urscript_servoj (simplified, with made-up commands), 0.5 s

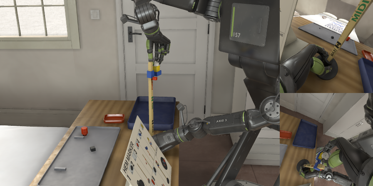R joints 110 40 -113 105 -57 105 36, 352 -214 372, 5 2 -100, -91 -41 -5, 29, tips 15 25 124, 24 69 125, 6 69 125, -10 40 62, -22 40 56. L joints 25 2 -76 61 -27 -15 126, 392 -187 33, -5 -79 -61, -100 5 1, 29, tips 15 -24 124, 24 -67 125, 7 -70 125, -10 -43 56, -22 -42 51. Torso joints 426. Base. Camera 1097 786 712, -52 -78 -35, -83 56 -3
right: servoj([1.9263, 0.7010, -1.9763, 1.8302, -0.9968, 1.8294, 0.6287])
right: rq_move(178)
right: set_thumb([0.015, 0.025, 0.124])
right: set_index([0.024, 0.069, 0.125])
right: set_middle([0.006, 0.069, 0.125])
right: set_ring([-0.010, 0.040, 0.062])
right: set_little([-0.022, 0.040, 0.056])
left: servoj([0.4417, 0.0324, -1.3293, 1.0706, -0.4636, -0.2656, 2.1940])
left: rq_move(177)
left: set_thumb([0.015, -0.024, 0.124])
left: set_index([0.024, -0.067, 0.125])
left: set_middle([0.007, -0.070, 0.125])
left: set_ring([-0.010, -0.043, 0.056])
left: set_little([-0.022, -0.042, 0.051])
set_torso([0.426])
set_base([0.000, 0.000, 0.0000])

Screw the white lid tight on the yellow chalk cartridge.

right: servoj([2.1088, 0.6090, -2.1118, 2.1791, -1.4125, 1.7709, -0.1068])
right: rq_move(177)
right: set_thumb([0.014, 0.025, 0.124])
right: set_index([0.024, 0.068, 0.125])
right: set_ring([-0.010, 0.040, 0.065])
right: set_little([-0.022, 0.040, 0.059])
left: servoj([0.4372, 0.0295, -1.3262, 1.0648, -0.4698, -0.2622, 2.1940])
left: rq_move(217)
left: set_thumb([0.016, -0.057, 0.112])
left: set_index([0.022, -0.051, 0.119])
left: set_middle([0.006, -0.054, 0.120])
left: set_ring([-0.011, -0.044, 0.055])
set_base([0.000, 0.000, 0.0003])
